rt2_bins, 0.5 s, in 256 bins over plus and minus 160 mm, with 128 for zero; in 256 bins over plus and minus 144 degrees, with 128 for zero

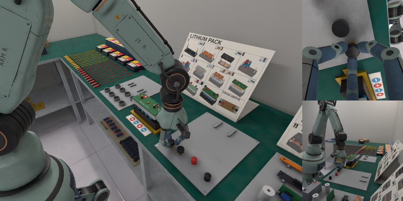R 362 -196 32, 0 0 -100, -65 76 0, 19, tips 0 -18 146, 15 9 147, -16 8 146. Base. Camera 73 -491 490, 48 67 -57, 79 -62 -5

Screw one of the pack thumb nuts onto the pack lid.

0 128 128 170 128 128 130 249 128 130 127 126 127 127 131 127 127 128 128 128
